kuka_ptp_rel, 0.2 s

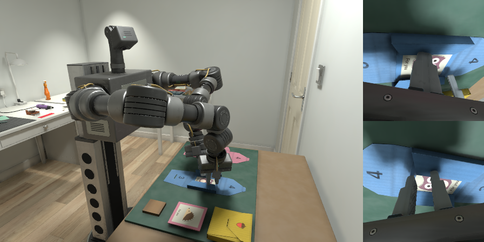R joints 101 28 -113 94 -59 21 42, 535 -160 41, -12 28 -95, -89 -45 -2, 22. L joints 98 -4 -108 100 -56 -16 100, 485 -104 33, 28 -31 -91, 96 1 29, 0. Torso joints 643. Base. Camera 673 -869 521, -33 89 -32, 94 34 -1

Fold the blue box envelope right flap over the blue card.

R: PTP_REL {A1 1.34, A2 -5.97, A3 -5.15, A4 -8.40, A5 0.16, A6 8.47, A7 -19.35}
R: GRIP(41.7)
L: PTP_REL {A1 -0.13, A2 -0.04, A3 -0.09, A4 -0.10, A5 0.08, A6 -0.09, A7 -0.09}
L: GRIP(0.4)
SET_torso({t1 1.2})
